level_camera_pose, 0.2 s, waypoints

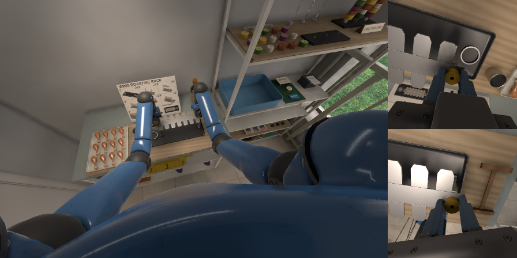R 35 717 531, 0 100 0, 83 0 56, 27. L -247 717 463, 0 100 0, -95 0 -32, 27. Base. Head -14 60. Camera 904, 0 87 50, 100 0 0
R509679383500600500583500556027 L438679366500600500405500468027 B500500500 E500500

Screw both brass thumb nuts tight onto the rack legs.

R509679383500600500582500557036 L438679366500600500406500467035 E499499
